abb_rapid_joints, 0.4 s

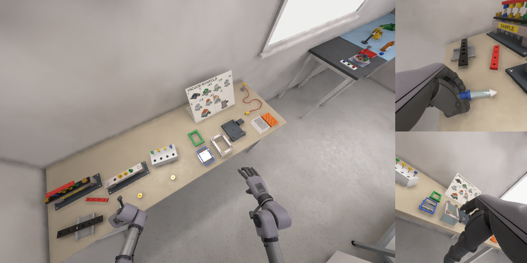R joints -38 9 127 22 -33 -18, 325 -255 208, 33 9 -94, 91 24 34, 96, tips 15 -12 123, 26 105 124, 5 106 125, -16 106 122, -40 102 103. L joints -25 10 79 -29 -71 154, 172 471 19, 26 18 -95, 65 -76 4, 27, tips 15 -26 125, 22 -68 126, 5 -67 125, -11 -40 66, -27 -38 60. Torso joints 723. Base. Head 0 62. Camera 224 0 968, 47 0 -88, 0 -100 0
T_ROB_R: MoveAbsJ [-37.6,9.1,126.8,22.0,-33.1,-17.9], vmax, fine, tool0;
T_ROB_R: g_MoveTo 96.0;
T_ROB_R: Set_thumb [15.0,-12.1,123.1];
T_ROB_R: Set_index [25.9,105.4,124.4];
T_ROB_R: Set_middle [5.0,106.3,125.3];
T_ROB_R: Set_ring [-16.1,106.2,121.7];
T_ROB_R: Set_little [-39.7,102.0,103.2];
T_ROB_L: MoveAbsJ [-25.1,10.0,79.0,-28.9,-70.7,153.8], vmax, fine, tool0;
T_ROB_L: g_MoveTo 26.8;
T_ROB_L: Set_thumb [15.0,-25.7,124.7];
T_ROB_L: Set_index [22.3,-67.8,125.7];
T_ROB_L: Set_middle [5.0,-67.1,125.1];
T_ROB_L: Set_ring [-11.3,-40.2,66.0];
T_ROB_L: Set_little [-27.1,-37.8,59.5];
Set_torso [723.3];
Set_base [0.0,0.0,0.0];
Set_head [-0.1,61.9];

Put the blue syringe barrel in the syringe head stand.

T_ROB_R: MoveAbsJ [-37.6,9.2,126.8,22.0,-33.1,-17.8], vmax, fine, tool0;
T_ROB_R: Set_thumb [15.0,-12.0,123.1];
T_ROB_L: MoveAbsJ [-24.9,10.0,78.3,-28.9,-70.3,153.9], vmax, fine, tool0;
T_ROB_L: g_MoveTo 18.2;
T_ROB_L: Set_thumb [15.0,-31.7,124.7];
T_ROB_L: Set_index [21.3,-61.8,125.7];
T_ROB_L: Set_middle [5.0,-63.3,125.4];
T_ROB_L: Set_ring [-11.3,-40.2,66.1];
T_ROB_L: Set_little [-27.1,-37.9,59.3];
Set_base [0.0,0.1,0.0];
